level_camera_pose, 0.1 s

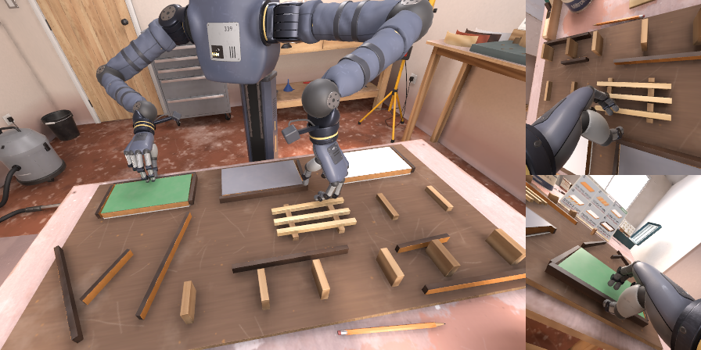R -368 439 568, 6 91 -42, 12 -42 -90, 28, tips 16 27 125, 24 70 125, 7 70 125, -10 40 66, -22 39 60. L 99 405 440, -31 90 30, -66 -43 62, 31, tips 15 -24 124, 23 -70 126, 6 -69 125, -10 -40 66, -21 -39 60. Base. Camera 482, -4 63 78, 100 6 0
R408610392506591458512458410028t500500500i500500500m500500500r500500500l500500500 L525601360469590530434457562031t500500500i500500500m500500500r500500500l500500500 B500500500

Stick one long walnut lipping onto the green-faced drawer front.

R408604392506591458512457410028t500498500m500501500l501500499 Lt500500501
